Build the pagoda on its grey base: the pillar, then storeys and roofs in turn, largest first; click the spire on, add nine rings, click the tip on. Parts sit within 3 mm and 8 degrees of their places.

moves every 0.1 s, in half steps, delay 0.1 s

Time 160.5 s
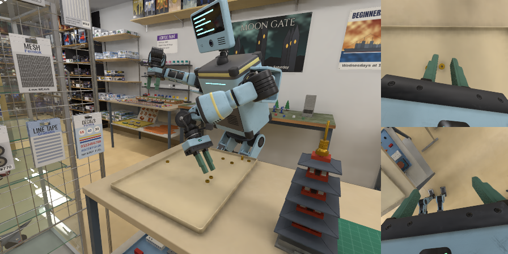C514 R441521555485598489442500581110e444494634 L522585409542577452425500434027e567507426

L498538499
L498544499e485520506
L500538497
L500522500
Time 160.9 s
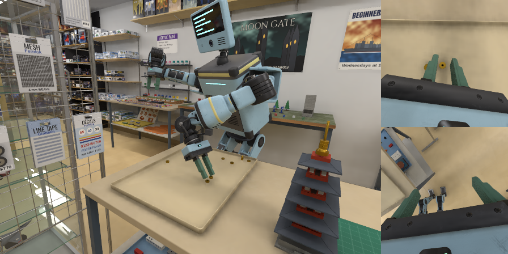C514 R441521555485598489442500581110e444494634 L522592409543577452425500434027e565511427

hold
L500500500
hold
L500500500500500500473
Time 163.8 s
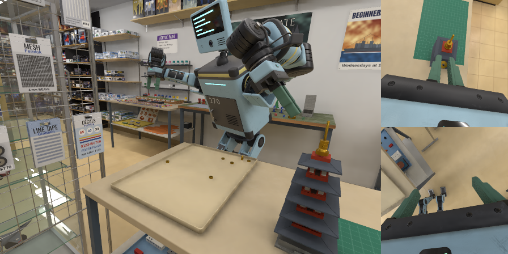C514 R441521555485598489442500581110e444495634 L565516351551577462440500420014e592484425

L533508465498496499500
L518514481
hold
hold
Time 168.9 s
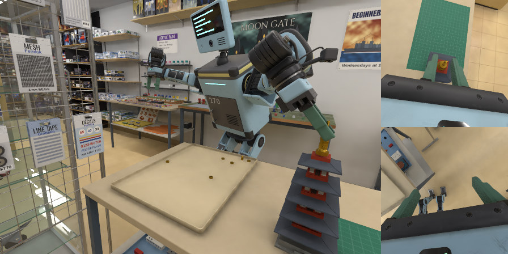C514 R441521555485598489442500581110e444494634 L574527342553576463442500419027e594489423

L466452526
L458442533
L450448542
L443462554
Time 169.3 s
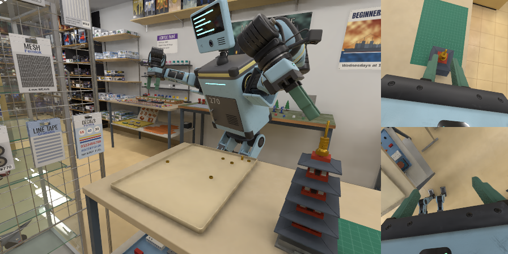C514 R441521555485598489442500581110e444494634 L565516349552576462442500419027e590484425

L444492563
L447528571e506498499
L456558573502498501500e513506497
L462572572
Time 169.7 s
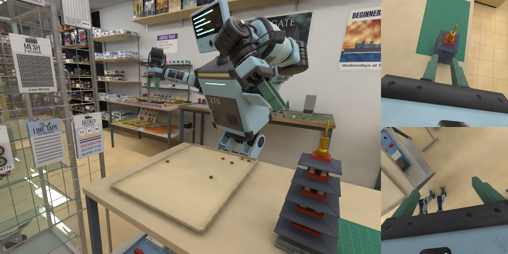C514 R441521555485598489442500581110e444494634 L554520364552576462442499419027e591483425

L465578572
L463580571
L463580571500498500500
L463580571
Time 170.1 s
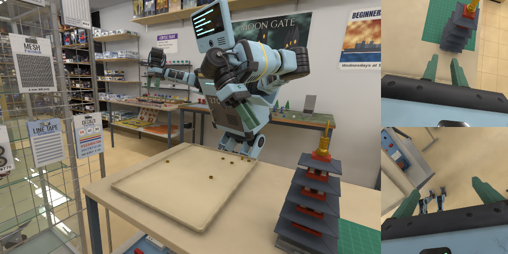C514 R441521555485598489442500581110e444494634 L546537380553576462443499418027e591489423

L463578571502498501500e476520498
L463576571
L463576571502498501500
L463578571
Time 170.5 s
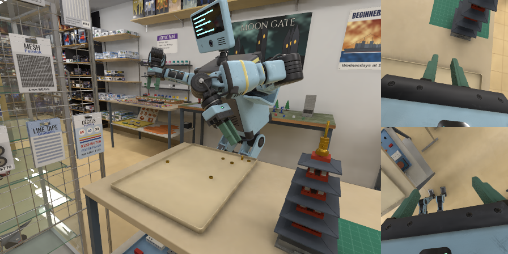C514 R441521555485598489442500581110e444494634 L538554396553577463443499418027e584494423

L462576569500498500500
L462576569e447530508
L464578566e447530511
L470578558
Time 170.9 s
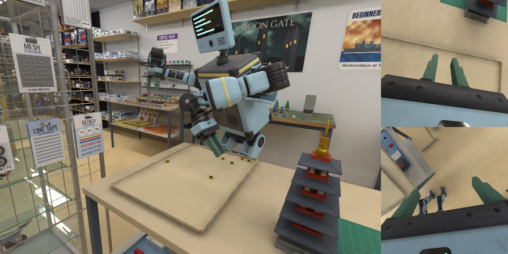C514 R441521555485598489442500581110e444494634 L529571411553577463444499417027e573501425

L477570544502498501500
L487560525
L494538511
L497516503
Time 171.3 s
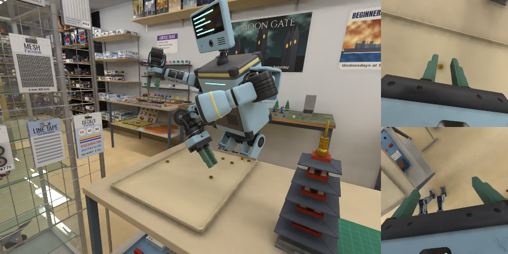C514 R441521555485598489442500581110e444494634 L526584417553577465445499416027e567509426

L500502500
hold
hold
L500512500
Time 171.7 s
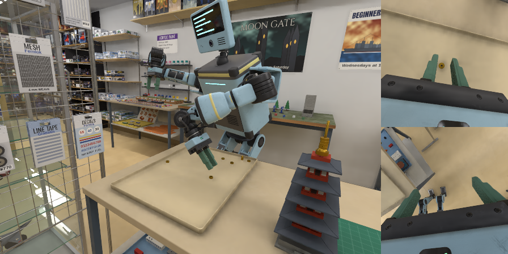C514 R441521555485598489442500581110e444494634 L526584417553577465445499417027e567509426

L501532498501500498500
L504544498
L501544498
L500530500
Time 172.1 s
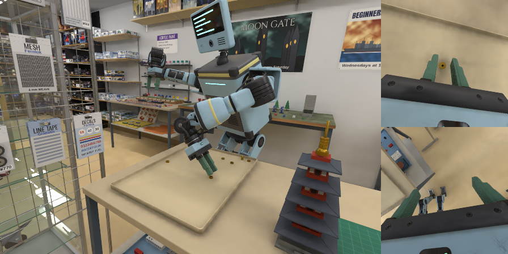C514 R441521555485598489442500581110e444494634 L526592417554577465445500416027e565514427

L500512500
L500502500
hold
L500500500500500500473
hold
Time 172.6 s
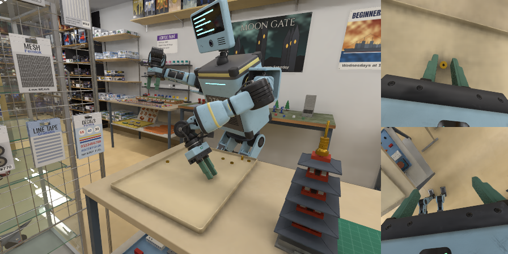C514 R441521555485598489442500581110e444494634 L527594417553577465445500417027e565514427

hold
hold
hold
L500486500e501488498
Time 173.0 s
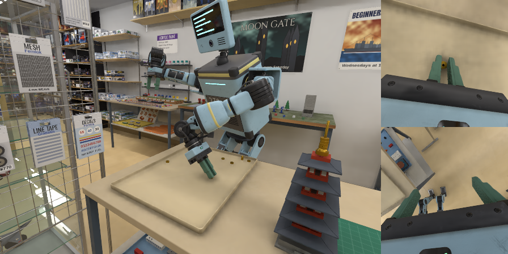C514 R441521555485598489442500581110e444494634 L526594417553577465445500417014e565514427

L501466498e503474497
L509444486
L517430470
L528426453
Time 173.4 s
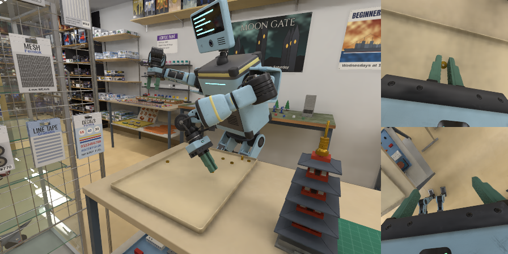C514 R441521555485598489442500581110e444494634 L528583414553577465445500417014e569508426

L534428443
L539430436500502500500
L540432435e549466491
L538432435e543468494
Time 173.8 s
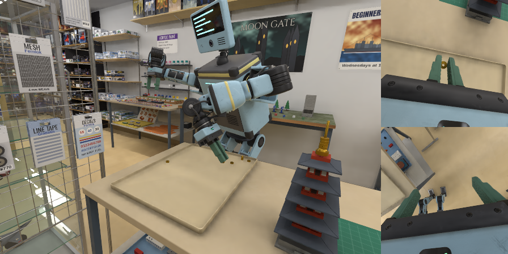C514 R441521555485598489442500581110e444494634 L536567400553577465444500417014e581500423

L538430435e542470496
L540430435e540472499
L539430434500502500500
L538432435
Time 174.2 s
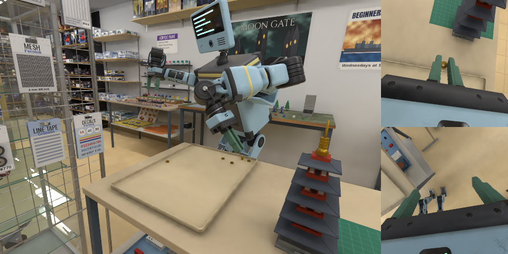C514 R441521555485598489442500581110e444495634 L545552386553577465444500417014e590494423

L536432437
L539432436498502499500
L538430435
L538430435
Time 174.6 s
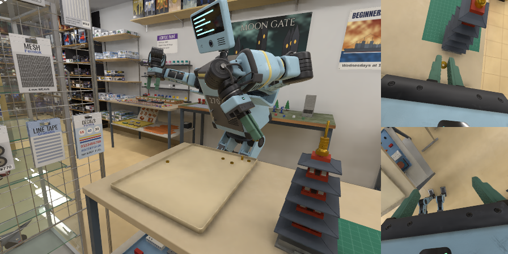C514 R441521555485598489442500581110e444495634 L553537372552577464443500418014e595490423

L538432435e502474507
L538432435500502500500
L538430435
L540438435
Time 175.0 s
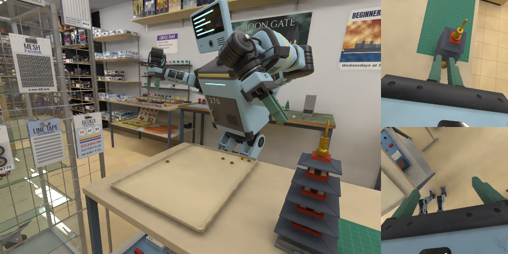C514 R441521555485598489442500581110e444495634 L561522357552578464442501418014e594485424

L540448435498502499500
L537472445
L530502460
L521516478
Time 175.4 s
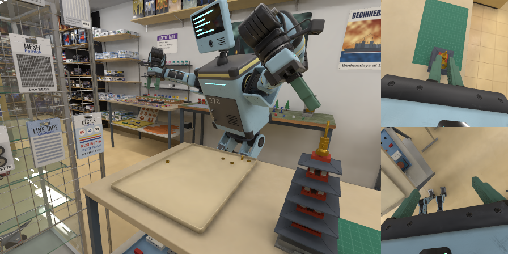C514 R441521555485598489442500581110e444495634 L570515346552577464442501419014e590485425

L508510491
hold
hold
L500500500
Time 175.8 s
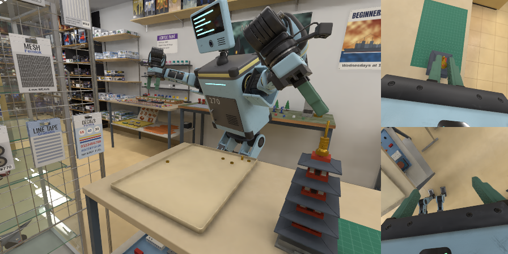C514 R441521555485598489442500581110e444495634 L570516345552577463442501419014e590486424

L509500495
L516500490
L520502488
L517502488
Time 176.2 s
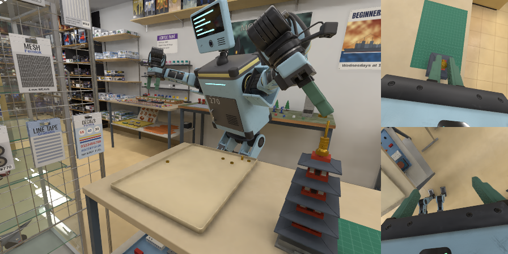C514 R441521555485598489442500581110e444495634 L573517343552577463442500419014e591486424

L511504493
L503504497
L500504500
hold
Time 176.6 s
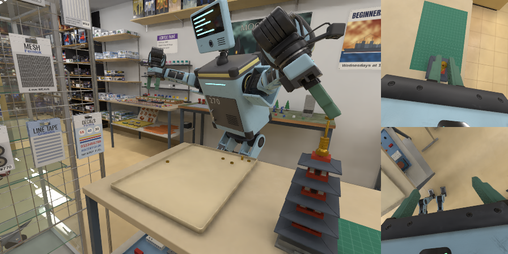C514 R441521555485598489442500581110e444495634 L575517342552577463442501419014e591486424

L500500500
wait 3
L500502500
L501506498
L501508498
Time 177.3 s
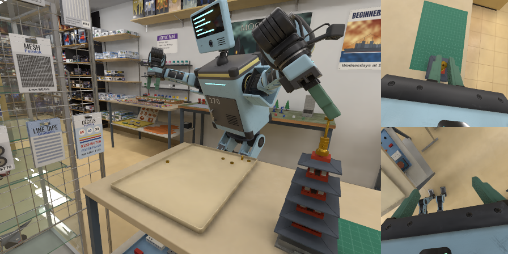C514 R441521555485598489442500581110e444495634 L575518342552577463442501419014e591487424

L500508500
L500510500
L500510500
L500510500
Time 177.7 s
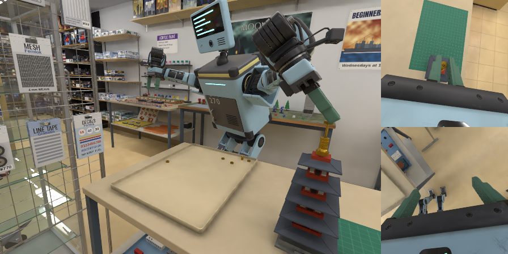C514 R441521555485598489442500581110e444495634 L575520342552577463442500419014e592488424

L500510500
L500512500
L500512500e503494503
L500510500e502496501
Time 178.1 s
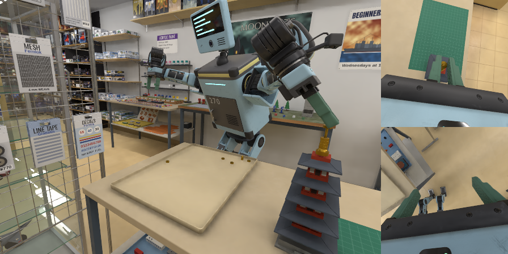C514 R441521555485598489442500581110e444494634 L575523342552577463442501419014e593488424

L500508500
L502512501
L500510500
L500510500
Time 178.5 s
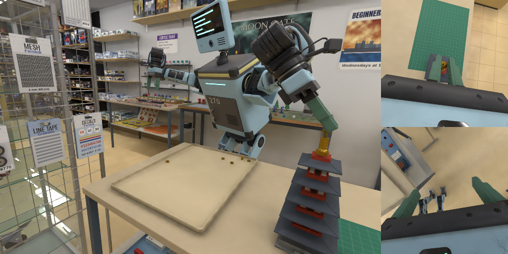C514 R441521555485598489442500581110e444494634 L575525342552577463442501419014e593489423

L500510500
L500510500
L500510500
L499510502
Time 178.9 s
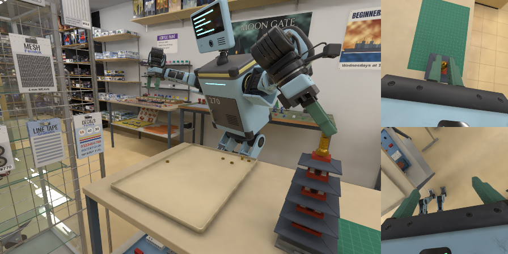C514 R441521555485598489442500581110e444494634 L575527342552577463442501419014e594489423

hold
L500500500
hold
hold
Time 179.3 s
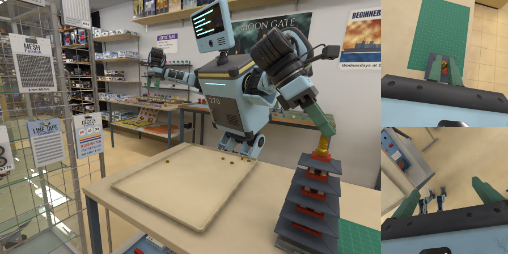C514 R441521555485598489442500581110e444494634 L575527342552577463442500419014e594490423

hold
hold
hold
L500500500500500500513
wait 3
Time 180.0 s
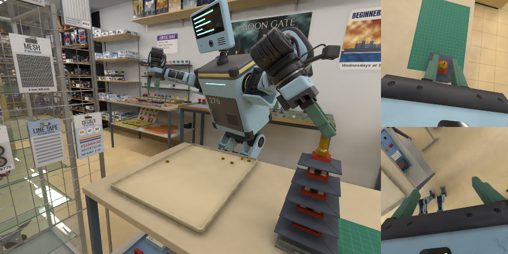C514 R441521555485598489442500581110e444494634 L575527342552577463442501419027e594490423

L498498499
L488484508
L475464518
L463446526
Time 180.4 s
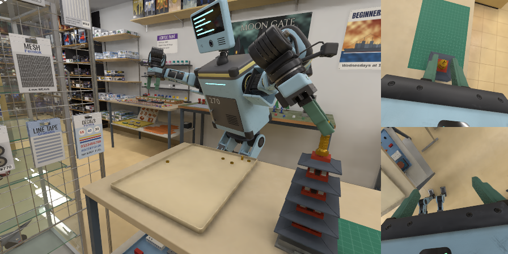C514 R441521555485598489442500581110e444494634 L572523344552577463442500419027e593488424

L455440536
L453448555
L453466573
L466504586e537490502
